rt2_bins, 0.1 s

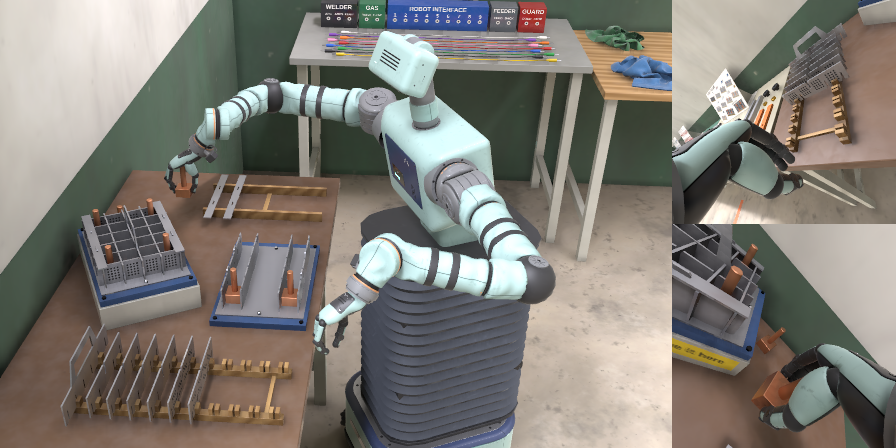R 631 -226 118, 0 1 -100, 91 -40 0, 32, tips 13 15 105, 17 60 105, 3 60 105. L 478 470 114, 9 1 -100, -96 -25 -9, 14, tips 12 -26 105, 17 -52 106, 4 -53 106. Base. Camera 864 1588 1105, -29 -80 -52, -94 33 0

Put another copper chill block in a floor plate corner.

0 120 137 128 129 128 142 200 128 128 128 128 128 128 128 128 128 128 128 128 128 128 128 211 128 128 128 128 128 128 128 128 128 128 128 128
